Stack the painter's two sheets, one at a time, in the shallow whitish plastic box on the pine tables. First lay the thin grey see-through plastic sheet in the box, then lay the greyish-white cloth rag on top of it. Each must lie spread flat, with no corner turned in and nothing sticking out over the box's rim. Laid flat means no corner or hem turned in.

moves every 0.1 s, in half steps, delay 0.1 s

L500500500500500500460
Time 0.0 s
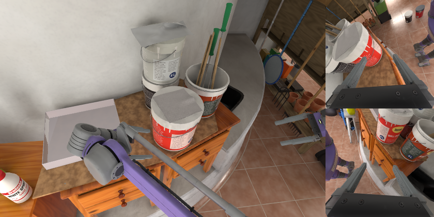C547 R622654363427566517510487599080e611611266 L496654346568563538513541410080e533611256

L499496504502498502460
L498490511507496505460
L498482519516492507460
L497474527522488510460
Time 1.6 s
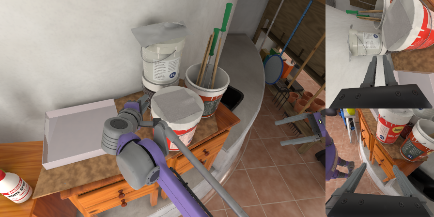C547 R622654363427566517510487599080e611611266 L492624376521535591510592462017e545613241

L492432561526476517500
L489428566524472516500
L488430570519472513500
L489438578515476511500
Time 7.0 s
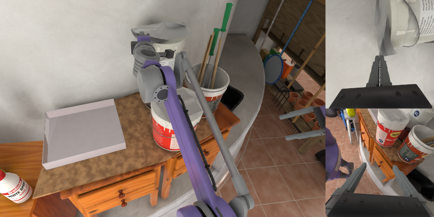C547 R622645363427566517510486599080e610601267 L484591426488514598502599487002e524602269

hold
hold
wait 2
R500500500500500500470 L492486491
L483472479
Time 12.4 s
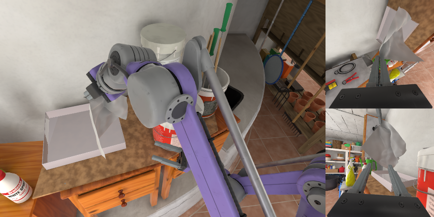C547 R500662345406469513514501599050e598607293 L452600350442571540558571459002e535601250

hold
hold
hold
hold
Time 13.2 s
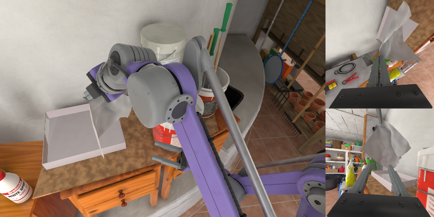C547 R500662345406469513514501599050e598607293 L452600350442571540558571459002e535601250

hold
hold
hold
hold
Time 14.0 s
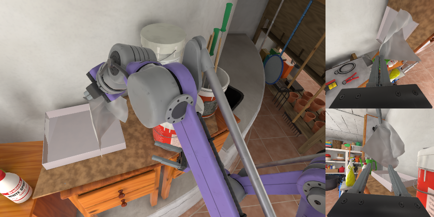C547 R500662345406469513514501599050e598607293 L452600350442571540558571459002e535601250

hold
hold
hold
hold
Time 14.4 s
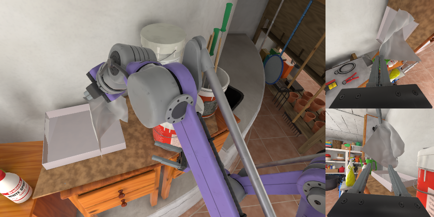C547 R500662345406469513514501599050e598607293 L452600350442571540558571459002e535601250

hold
hold
hold
hold
hold
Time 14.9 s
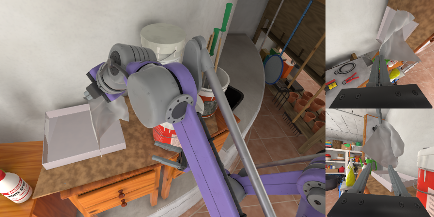C547 R500662345406469513514501599050e598607293 L452600350442571540558571459002e535601250

hold
hold
hold
hold
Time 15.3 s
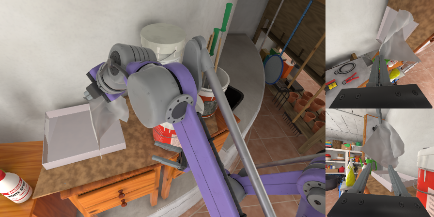C547 R500662345406469513514501599050e598607293 L452600350442571540558571459002e535601250

hold
hold
hold
hold
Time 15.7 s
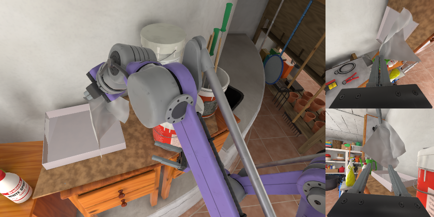C547 R500662345406469513514501599050e598607293 L452600350442571540558571459002e535601250

hold
hold
hold
hold
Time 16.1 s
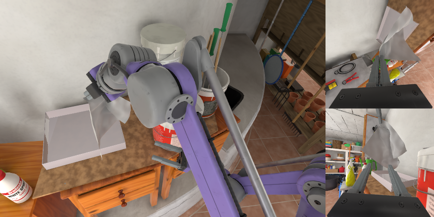C547 R500662345406469513514501599050e598607293 L452600350442571540558571459002e535601250

hold
hold
hold
hold
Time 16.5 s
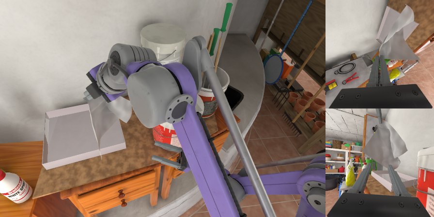C547 R500662345406469513514501599050e598607293 L452600350442571540558571459002e535601250

hold
hold
hold
hold
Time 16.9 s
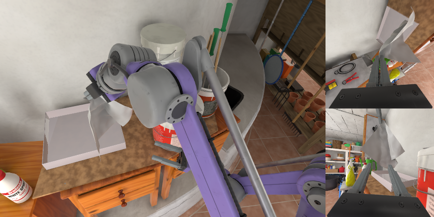C547 R500662345406469513514501599050e598607293 L452600350442571540558571459002e535601250

hold
hold
hold
hold
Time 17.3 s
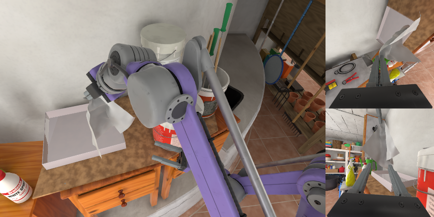C547 R500662345406469513514501599050e598607293 L452600350442571540558571459002e535601250

hold
hold
hold
hold
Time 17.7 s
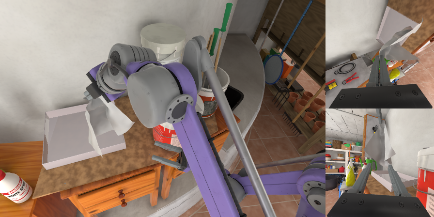C547 R500662345406469513514501599050e598607293 L452600350442571540558571459002e535601250

hold
hold
hold
hold
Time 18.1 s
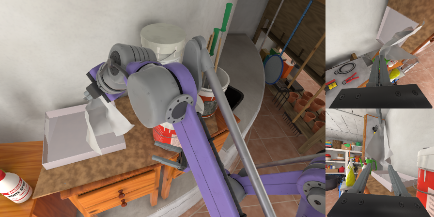C547 R500662345406469513514501599050e598607293 L452600350442571540558571459002e535601250

hold
hold
hold
hold
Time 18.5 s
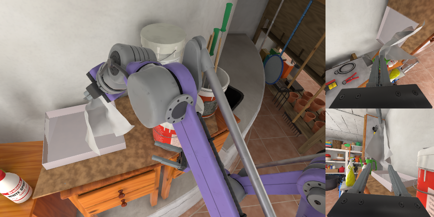C547 R500662345406469513514501599050e598607293 L452600350442571540558571459002e535601250

hold
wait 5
L498502502495504497500
L497502507493508495500
R500500500 L494502511488514492500
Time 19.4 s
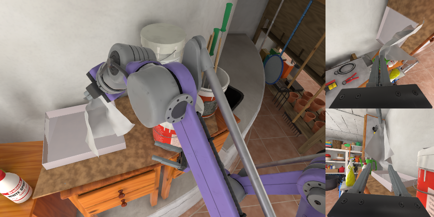C547 R500662345406469513514501599050e598607294 L452600350443572540558570458002e535601251

L493504514484520489500
L489504518483528487500
L488504523485532487500
L490504522489534486500
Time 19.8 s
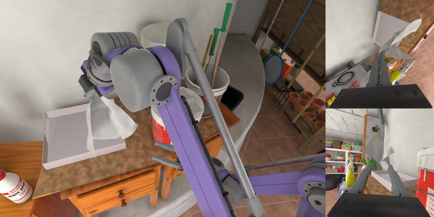C547 R500662345406469513514501599050e598607293 L451601353454580540556560443002e529601260

L490502522491534487500
L490500522498536490500
L491502524502538491500
L490500522505538495500
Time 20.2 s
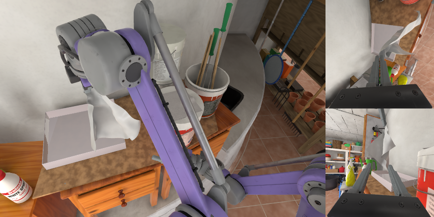C547 R500662345406469513514501599050e598607293 L449601358473585544544552427002e519602270

L492500522507538496500
L492498522510536498500
L490498522514536499500
L490498520517534503500
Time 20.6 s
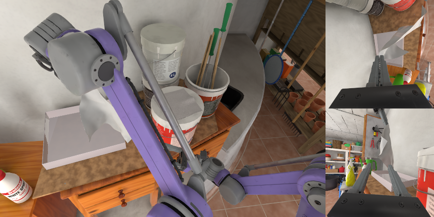C547 R500662345406469513514501599050e598607293 L447601363489583554524555420002e512605275

L492498520517534505500
L493496518518530507500
L493496516518526507500
L496498511513518505500
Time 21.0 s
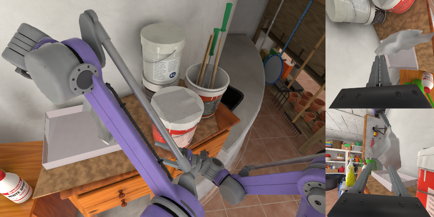C547 R500662345406469513514501599050e598607293 L445601367501576565503565424001e509605275

L497500507509512502500
L499500504504506501500
hold
hold
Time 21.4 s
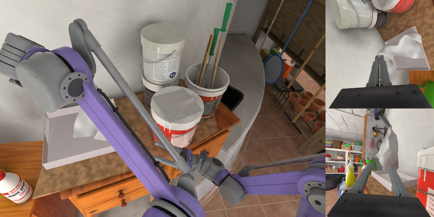C547 R500662345406469513514501599050e598607293 L444600369506571570494571429001e509605274

hold
hold
hold
hold
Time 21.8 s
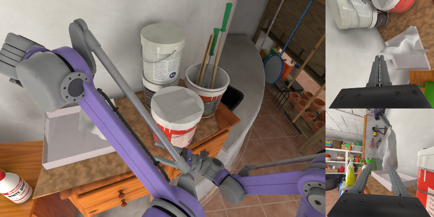C547 R500662345406469513514501599050e598607293 L444600369506571570494570429001e509605274

hold
hold
hold
hold
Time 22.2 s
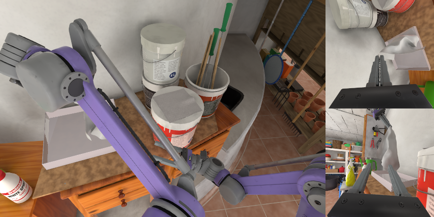C547 R500662345406469513514501599050e598607293 L444600369506571570494570429001e509605274

hold
hold
hold
hold
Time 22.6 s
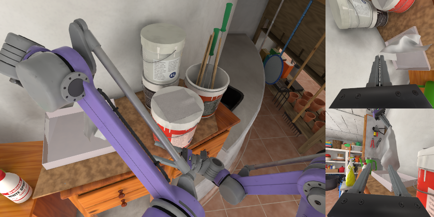C547 R500662345406469513514501599050e598607293 L444600369506571570494570429001e509605274

hold
hold
hold
hold
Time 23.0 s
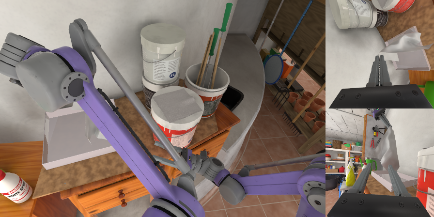C547 R500662345406469513514501599050e598607293 L444600369506571570494570429001e509605274

hold
hold
hold
hold
